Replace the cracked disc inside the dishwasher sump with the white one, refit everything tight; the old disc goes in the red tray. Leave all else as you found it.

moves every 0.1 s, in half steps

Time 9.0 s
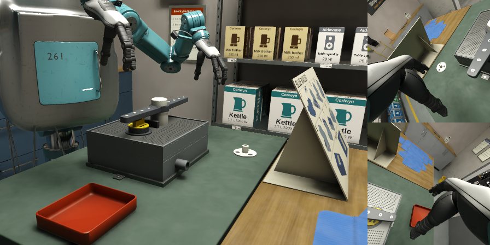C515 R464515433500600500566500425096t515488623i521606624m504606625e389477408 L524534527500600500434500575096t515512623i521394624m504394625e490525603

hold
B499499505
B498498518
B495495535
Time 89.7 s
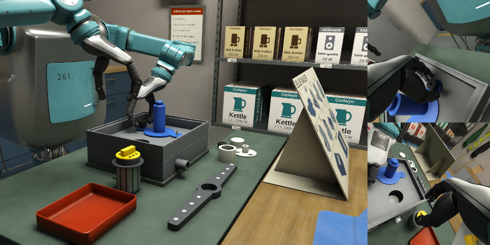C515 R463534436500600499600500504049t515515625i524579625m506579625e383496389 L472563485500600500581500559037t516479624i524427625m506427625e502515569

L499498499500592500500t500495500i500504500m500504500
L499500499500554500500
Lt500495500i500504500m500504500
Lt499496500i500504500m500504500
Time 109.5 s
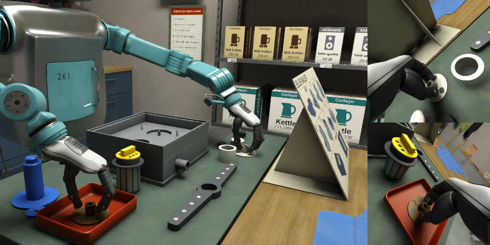C515 R458578391500600500599500486029t515525624i523569625m506569625e364510388 L553582485500600500412500547020t516470625i524435625m507435625e499525562

R494444503t500490500i500510500m500510500 Lt500495500i500504500m500505500
R480432508t500491500 Lt500495500i500504500m500505500
R457426520 Lt499497500i500505500m500502500
R438432531501498501500 Lt499500499i500505500m500499500
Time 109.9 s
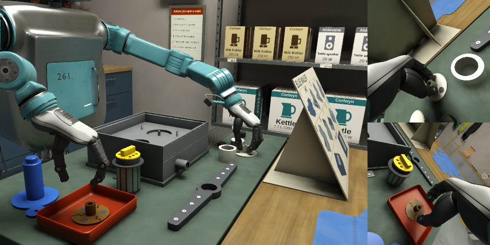C515 R452564393501600500599499486048t515515624i523579625m506579625e358506389 L553582485500600500412500547014t515468625i524439626m507438626e499525562

R426440536 Lt500497499i500501500m500501500
R418452539 Lt501492498i499501499m500504499
R412462542500498500500 Lt501488497i499502499m499506498
R414474543 Li499504499
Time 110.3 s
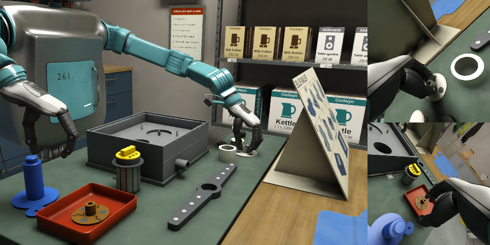C515 R435555402501600499599499488049t515515624i523579625m506579625e341501393 L553582485500600500412500547012t515466624i524440625m506438626e499525562

R419488541501496501500
R436504532e440496534 L500492500m500506497
R460516520 L500478500
R483516508 L494450500
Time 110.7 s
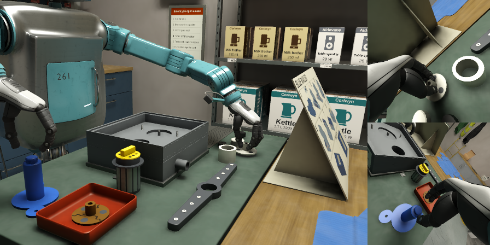C515 R424556407500600500599500489049t515515624i523579625m506579625e328500400 L553579485500600500412500547012t515466624i524440625m506438625e499524563

R494510503 L487422499500502500500
L469404497500504500500e513456521
L446404494500506500500
L424416491501506501500
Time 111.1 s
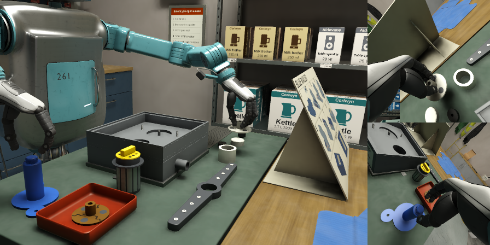C515 R423556408500600500599500489049t515515624i523579625m506579625e327499401 L545560485500600499413501550012t515466624i524440625m506438625e501517567

L407434488501506501500t501488497i499505498m500506498
L395450488500506500500t501487496m500507498
L387464488500506500500t501486496i499505498
L384476488501506501500t501487496m500508497e501492490
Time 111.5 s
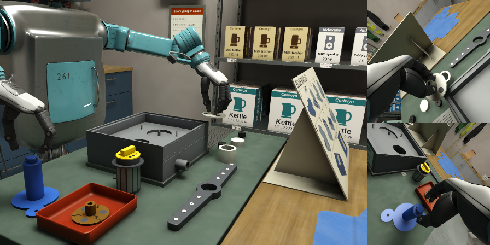C515 R423556408500600500599500489049t515515624i523579625m506579625e328499401 L523550482501600500416501554012t515466625i524440625m506438626e502514569

L384488485501506501500e502494482
L383502484501506501500e499502473
L381512485500508503500
L387524488500508503500
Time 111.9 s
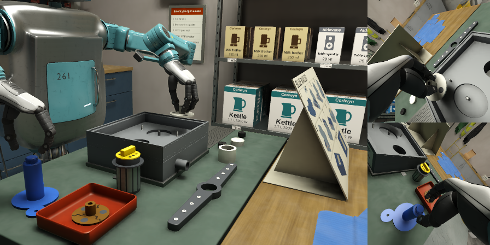C515 R423556408500600500599500489049t515515624i523579625m506579625e328499401 L499551480500600500418500558012t516466625i524440625m507438626e502514564

L398540488501508501500
L424546491501508501500t500489497i499504499m499507497
L458542494t500491497m499506497
R500500500 L484530499
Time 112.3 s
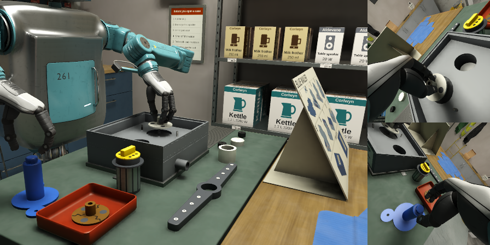C515 R423556408500600500599500489049t515515624i523579625m506579625e328499401 L485559478500600500421500561012t515466625i524440625m506438625e499521558

L497516500500502500500
Lm500506498
L500500500
hold
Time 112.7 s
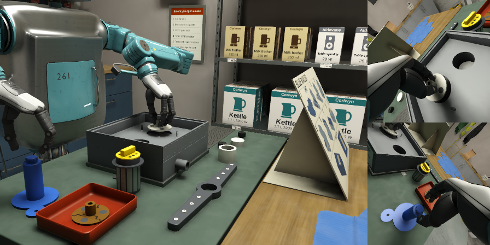C515 R423557408500600500599500489049t515515624i523579625m506579625e328499401 L485561478500600500421500562012t515466624i523440625m506438625e499522558

R500502500
R501510499500498500500 L499500499
R501520499500496500500 L497504500
R501532499500496500500 L497508500
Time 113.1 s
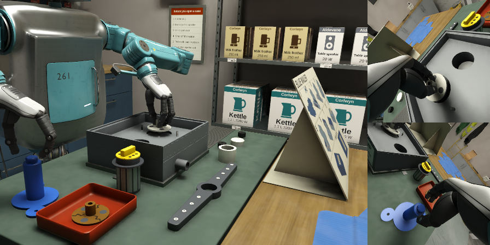C515 R423559407500600500600500491049t515515624i523579625m506579625e328499400 L485561478500600500421500562012t515466624i523440625m506438625e499522558

R500540500 L500508500
R500542500 L500508500
R500540500 L500510500
R500530500 L500514500
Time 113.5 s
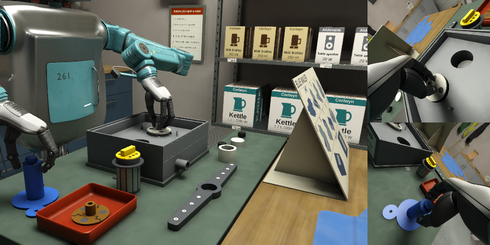C515 R423568407500600500600500492049t515515624i523579625m506579625e330500399 L485563478500600500421500562012t515466624i523440625m506438625e499523558

R499520501 L500516500e500502503
R500510500 L500518500e500502503
R500504500 L500520500t500489497m500507497e500506503
L500522503t500488496i499505498
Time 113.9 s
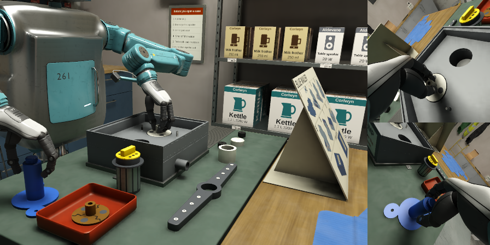C515 R423570407500600500600500491049t515515624i523579625m506579625e330500399 L485566478500600500421500562012t515466624i523441625m506438625e499523559

L500522503t500487496
L499522501
L500524500m500507497
L500526500
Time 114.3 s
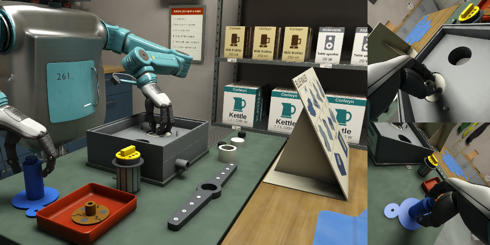C515 R423569408500600500600500491049t515515624i523579625m506579625e330500399 L485567478500600499421501562011t515466624i523442624m506438625e498525559

L501532501t502486496m500507498
hold
hold
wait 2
R506500497
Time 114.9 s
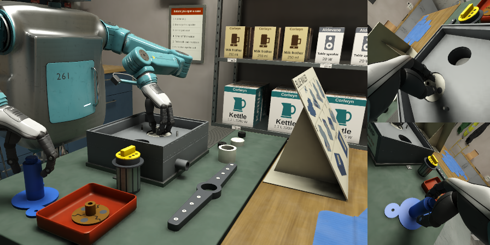C515 R423569408500600500600500492049t515515624i523579625m506579625e330500399 L485567478500600499421500562011t514466624i523442624m507438625e498525559

hold
R506502497
hold
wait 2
R503502497t500507500i500495500m500495500 L501516501t501493498i500502499m500504499
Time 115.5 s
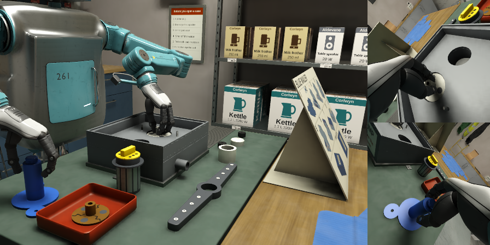C515 R423570408500600500600500492049t515515624i523579625m506579625e331501399 L485567478500600499421500562011t514466624i523442624m507438625e498525559

R503504497 L501504501t500501500i500501500m500501500
Rt500506500i500495500m500495500 L501500501i500499500m500499500
Rt500504500i500495500m500495500 Lt500501500i500498500m500498500
Rt500499500i500495500m500495500 Lt500501500i500497500m500497500
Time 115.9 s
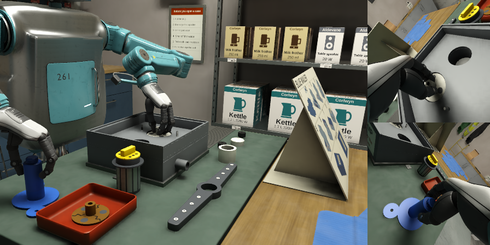C515 R424570407500600500600500491037t515522624i523573625m506573625e331501399 L485567478500600500421500562014t515468624i523441625m507437625e498525559

Ri500495500m500495500 L500500500t500502500i500497500m500497500
Ri501500500m500495500 L500488500t500507500i500492501m500495500
Rm500495500 L500472500t500505500i500496501m500499500
Rm500495500 L504450504500506500500t500508500i500492500m500495500
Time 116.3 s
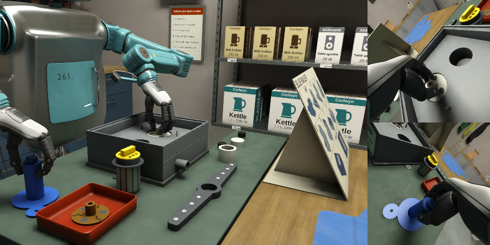C515 R424570407500600500600500491033t515520624i524570625m506566625e331501399 L485565478500600500421500562025t515473624i524434625m507432625e499524559

R500498500t500503500i500498500m500499500 L516440510500510500500i500494500m500495500e514460520
R500486500t501508499i499496499m500498499 L544448530500516500500e517460557
R501466501500498500500t501510498i499495499 L570466548500520500500e512468589
R510438510500492500500m500497498 L587484560500520500500i500499500e502480605
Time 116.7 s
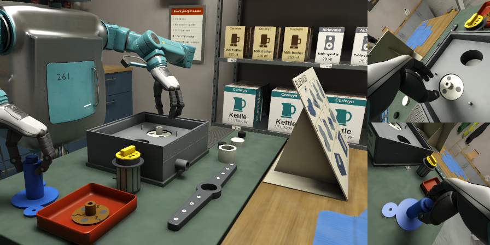C515 R424568407500600500600500492030t515522624i524569625m506565625e330500399 L491555482500600500427500568035t514478624i524428625m507428625e501517569

R521414518500486500500t500508498i499495499m500496498 L592494561499516501500e494484602
R541410533500482500500t500509498i499494498 L592504561499514501500
R559418546500480500500t500511498i499493499m500495499 L594508561500512500500
R573434560500480500500t501513497i499492498m500495498 L593514563500512500500
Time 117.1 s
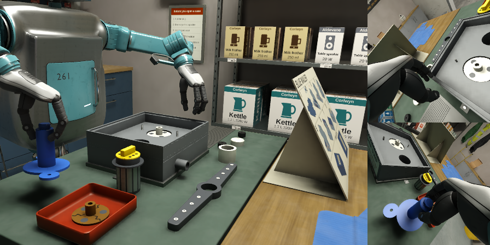C515 R431550413500600500600500504028t515524624i524569625m506564625e337500395 L512554496500600500436500577036t514479624i524427625m507427625e499514588

R577446567500482500500t501515497m500494498 L592518561500512500500
R580458573500484500500i499492498 L589520561500514500500
R582466577500484500500t501516496i499490498m500493498e627492475 L590522560501514499500
R580476581500484500500e632488488 L590526560501512499500
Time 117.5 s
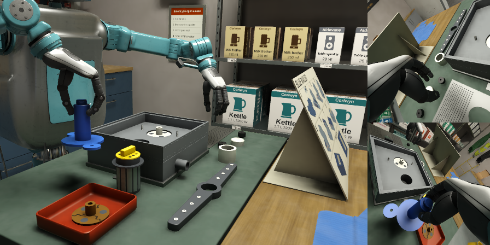C515 R448540428500600500599500516027t515524624i524568625m507564625e361500388 L531558509500600500444500583036t514479624i524427625m507427625e496513598

R579482582500486500500e627488498 L589530561500512500500
R577490587501486499500e624492509 L586536558500514500500
R576494588501484499500 L583542556499516499500
R573498591500484497500 L575552550500518497500
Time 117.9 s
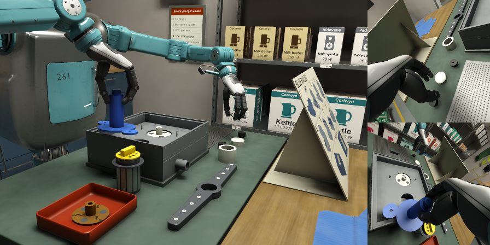C515 R464538446499600500596501527027t515524624i524568625m507564625e388498390 L549565521499600500452500588036t514479624i524427625m507427625e495515599

R572502592499484499500 L562556543501518499500
R567508594500482500500 L538550527501516499500
R565514594501480499500 L518536513501512499500
R558522589501476499500 L506520506
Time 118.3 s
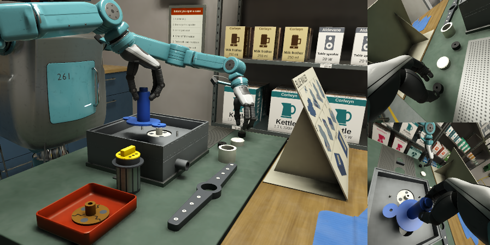C515 R477539463499600500593501537027t515524624i524568625m507563625e410499399 L558575527500600500461500592036t514479624i524427625m507427625e496520595

R549528581501476499500
R532532555501480499500t502516496i499488497
R517530528501484499500 L500500500
R504520507
